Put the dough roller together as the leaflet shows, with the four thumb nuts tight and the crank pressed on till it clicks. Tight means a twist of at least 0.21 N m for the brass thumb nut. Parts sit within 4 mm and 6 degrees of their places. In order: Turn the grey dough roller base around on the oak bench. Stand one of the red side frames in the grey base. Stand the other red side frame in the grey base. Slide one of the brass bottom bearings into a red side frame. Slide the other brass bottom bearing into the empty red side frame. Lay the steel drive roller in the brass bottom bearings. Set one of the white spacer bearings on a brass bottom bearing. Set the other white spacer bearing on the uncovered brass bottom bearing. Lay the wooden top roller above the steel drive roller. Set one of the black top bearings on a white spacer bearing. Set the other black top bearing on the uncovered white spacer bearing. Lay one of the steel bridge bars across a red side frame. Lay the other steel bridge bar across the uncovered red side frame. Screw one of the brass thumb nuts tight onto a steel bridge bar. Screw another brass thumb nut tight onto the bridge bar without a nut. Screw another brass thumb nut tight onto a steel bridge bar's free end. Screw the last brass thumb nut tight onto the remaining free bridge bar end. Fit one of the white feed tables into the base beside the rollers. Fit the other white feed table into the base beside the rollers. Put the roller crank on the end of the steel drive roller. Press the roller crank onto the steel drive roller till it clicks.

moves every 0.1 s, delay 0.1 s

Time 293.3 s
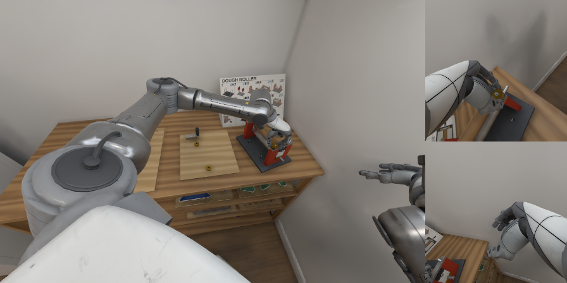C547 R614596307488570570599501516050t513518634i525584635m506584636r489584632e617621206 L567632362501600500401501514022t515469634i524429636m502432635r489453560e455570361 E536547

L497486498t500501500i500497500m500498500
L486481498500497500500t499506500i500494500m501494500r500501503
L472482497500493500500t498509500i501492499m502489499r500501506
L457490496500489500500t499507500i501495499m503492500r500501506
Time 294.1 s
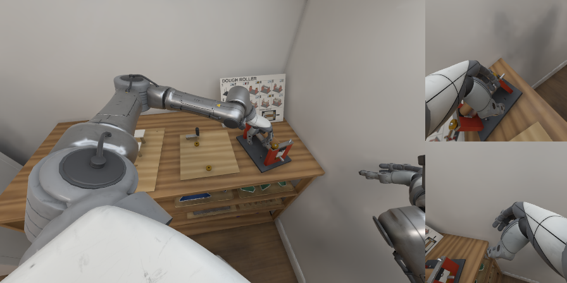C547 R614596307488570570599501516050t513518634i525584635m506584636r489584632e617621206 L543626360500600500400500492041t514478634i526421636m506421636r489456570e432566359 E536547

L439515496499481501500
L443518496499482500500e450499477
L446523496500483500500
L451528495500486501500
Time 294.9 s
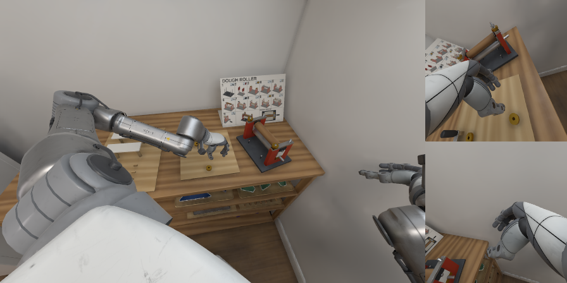C547 R614596307488570570599501516050t513518634i525584635m506584636r489584632e618621206 L499648356500600500413500450041t514478634i526421636m507421635r489457571e393571337 E536547

L475526494500495500500
L486515496500497500500
hold
L500500499
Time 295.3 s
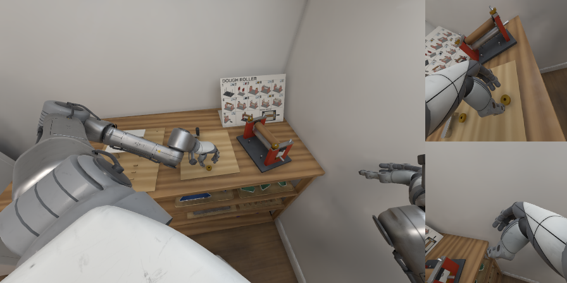C547 R614596307488570570599501516050t513518634i525584635m506584636r489584632e618621207 L492656355500600500416500446041t514478634i526421636m507421635r489457571e389574333 E536547

hold
hold
hold
L501499499
L502499498
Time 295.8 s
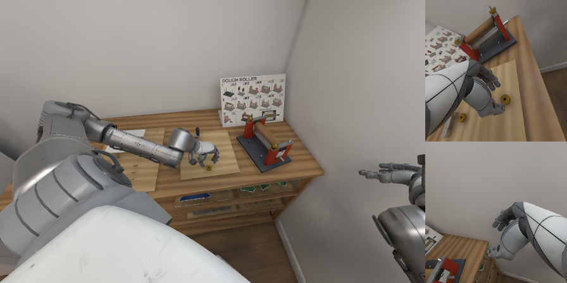C547 R614596307488570570599501516050t513518634i525584635m506584636r489584632e618621207 L492656355500600499416499446041t514478634i526421636m507421635r489457571e388574332 E536547

hold
hold
hold
L499506499
L498514500501499500500
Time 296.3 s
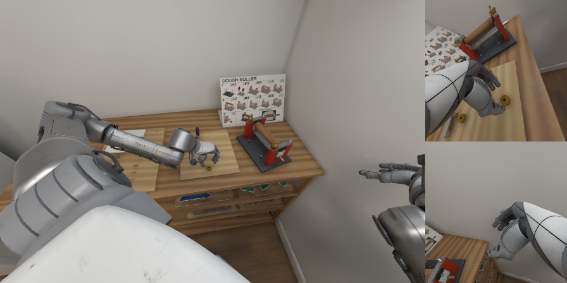C547 R614596307488571570599501516050t513518634i525584635m506584636r489584632e618621207 L493656355500600499416499446041t514478634i526421636m507421635r489457571e389575333 E536547

L498519500
L499519499
L500516499
L500512499
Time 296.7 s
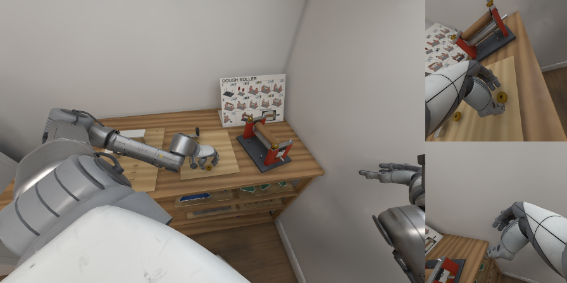C547 R614596307488571570599501516050t513518634i525584635m506584636r489584632e618621207 L492663355500600500416500445041t514478634i526421636m507421635r489457571e389580331 E536547

L500506498
hold
hold
L500499499
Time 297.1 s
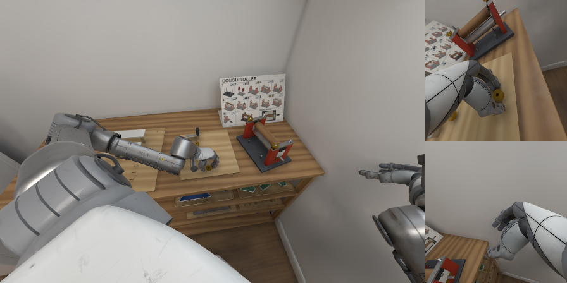C547 R614596307488570570599501516050t513518634i525584635m506584636r489584632e618621207 L492666355500600500416500445041t514478634i526421636m507421635r489457571e390583330 E536547

Lt500498500i500503500m500502500
L500500499t501494500i500506500m500505500
L500500499t501491500i500509500m500508500
Li500506500m500505500
Lt501495500i500506500m500505500
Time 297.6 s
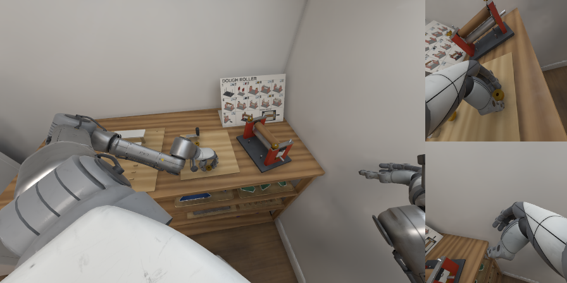C547 R614596307488571570599501516050t513518634i525584635m506584636r489584632e618621207 L492667355499600500416500445027t515471634i526428636m507427635r489457571e390583330 E536547

Lt500499500i500502500m500505500
Lt500496499i500503499m500502499
Lt501489497i499505498m500503498r500500497
Lt501487496i499506498
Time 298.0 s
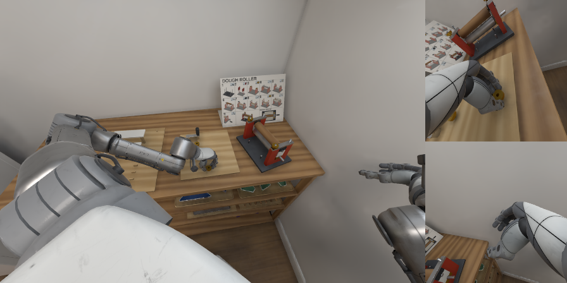C547 R614596307488571570599501516050t513518634i525584635m506584636r489584632e618621207 L492667355500600500416500445023t515470634i526431636m507430635r489457571e390583330 E536547

Lt501488497m499504499r500500497
Lt501488497i499508498m499506498r500500497
Lt501488497r500500497
L500498499t501488497r500500497
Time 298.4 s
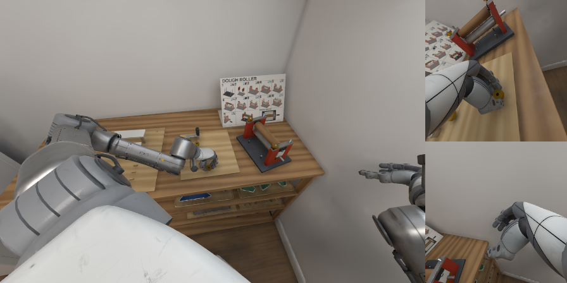C547 R614596307488571570599501516050t513518634i525584635m506584636r489584632e618621207 L492667355500600500416500445021t515468634i526430635m506430635r489457566e390583330 E536547

L500491499t501487497r500499497
L501482499t501487497i499508498r500499497
L508471501500499499500t501487497r500499497e504482511
L518463503500498499500t501487496r500499498
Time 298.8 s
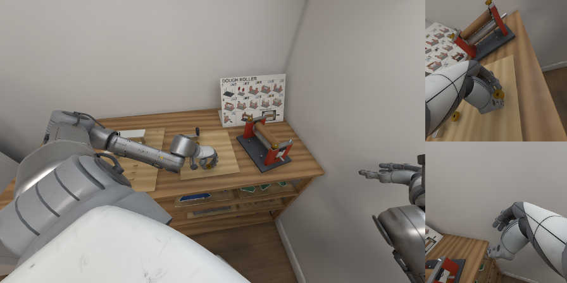C547 R614596307488571570599501516050t513518634i525584635m506584636r489584632e618621207 L492662355500600500416500445021t515468634i526431636m506431635r489456563e389581331 E536547

L529457507500497500500t501486496i498509497
L536457508500497501500t501486496r500498499
L542457509500497500500t500487496
L546458510500496500500t500487496i499509498
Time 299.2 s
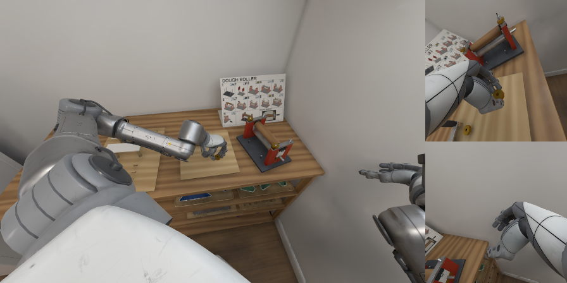C547 R614596307488571570599501516050t513518634i525584635m506584636r489584632e618621207 L505645359500600500419500442021t515468634i526431635m506431635r489454561e395576338 E536547

L549462509500495500500t500486496
L552467508500494500500t500486497
L556474507500494500500t500486496e558510524
L558479505501493500500t500486496e563511521
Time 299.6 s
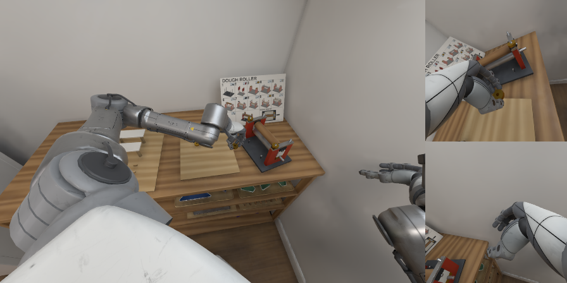C547 R614596307488571570599501516050t513518634i525584635m506584636r489584632e618621207 L525631363500600499423500436021t515468634i526431636m506431635r489453560e413577349 E536547

L560483504501492499500t500486496e567513516
L561486503501492499500t500487496e568511512
L562487504501492499500t500487496
L562488504501493500500t500487496
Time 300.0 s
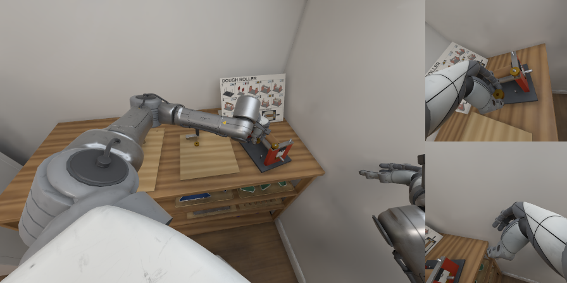C547 R614596307488571570599501516050t513518634i525584635m506584636r489584632e617621207 L553624366500600500432500427021t515468634i526431636m506431635r489453560e446582357 E536547

L562490505501493500500t500486496
L561492507501494499500t500486496
L557495507501495499500t500487496i498509497
L549499507501496499500t500487496e551496490
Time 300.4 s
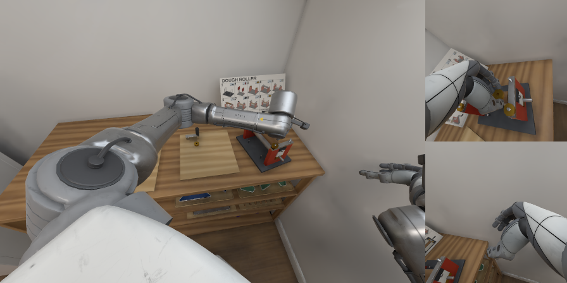C547 R614596307488571570599501516050t513518634i525584635m506584636r489584632e617621207 L575621369500600500437499422021t515468634i526431636m506431635r489453560e467582357 E536547

L532506505501497499500t500487496e534499491
L515510503t500486497
L503509502t500486497
Lt499486497m501504499
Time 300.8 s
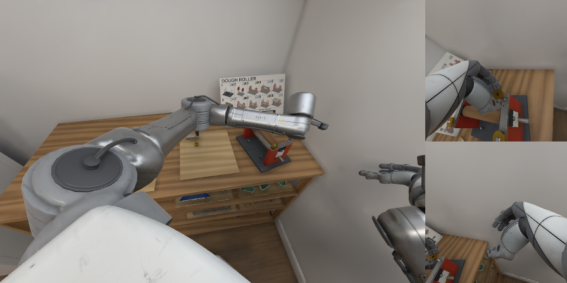C547 R613597306488570570599501516050t513518634i525584635m506584636r489584632e617621206 L587624370499600500440500420021t515469634i526431635m506431635r489453560e482582354 E536547

L498500500500499499500t499486496
Lt499486496
Lt499486496
Lt499486496
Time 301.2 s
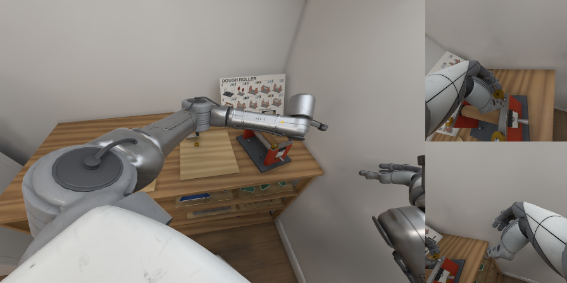C547 R614597306488570570599501516050t513518634i525584635m506584636r489584632e617621206 L587625371500600500441500419021t515468634i526431635m507431635r489453560e482583353 E536547

Lt499486496
L497499500t499486496
Lt499486496
L498499500t499486496
Lt499486496
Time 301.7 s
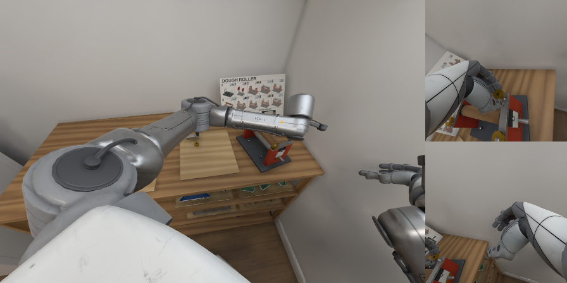C547 R614597307488570570599501516050t513518634i525584635m506584636r489584632e617621206 L587625371500600500441500419021t515468634i526431635m507431635r489453560e482583353 E536547

Lt499486496
Lt499486496
L499500499t499486496
L499502499t499486496
L499504499t499486496
L499504499t499486496
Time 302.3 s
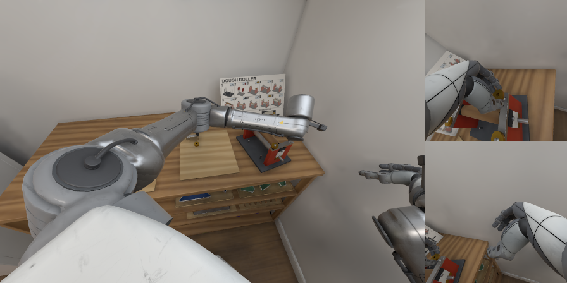C547 R614597307488570570599501516050t513518634i525584635m506584636r489584632e617621206 L587626371500600500441500419021t515468634i526431635m507431635r489453560e482583353 E536547

L499504500t499486496
L499504500t499486496
L499504499t499486496
L498504499t499486496
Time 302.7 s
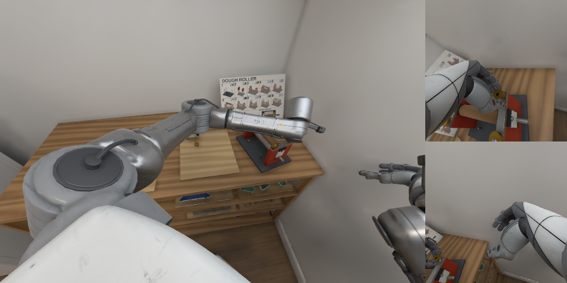C547 R614597307488570570599501516050t513518634i525584635m506584636r489584632e617621206 L587628371500600500441500419021t515469634i526431635m507431635r489453560e482584353 E536547

L499503500t499486496
L499503500t499486496
L499503499t499486496
Lt499486496i499508498
